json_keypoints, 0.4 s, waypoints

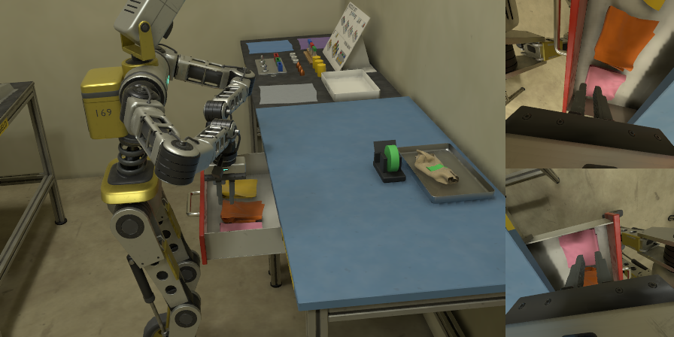R 247 -229 930, -4 4 -100, -100 2 4, 20. L 233 -99 926, -5 -14 -99, 100 -2 -5, 14. Base. Camera 239 -1640 1713, 6 90 -44, 99 -9 -6
{"right": {"points": [252.2, -233.8, 1049.8, 267.4, -229.1, 929.2, 227.5, -228.3, 930.9]}, "left": {"points": [238.9, -82.6, 1044.3, 250.1, -99.6, 924.8, 215.8, -99.0, 926.4]}, "base": [0.0, 0.0, 0.000]}

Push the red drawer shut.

{"right": {"points": [252.9, -234.2, 1049.7, 267.4, -229.1, 929.1, 227.4, -228.3, 930.9]}, "left": {"points": [202.5, -42.6, 1033.6, 213.0, -61.5, 914.6, 182.7, -61.0, 915.7]}, "base": [-0.2, 0.1, 0.000]}
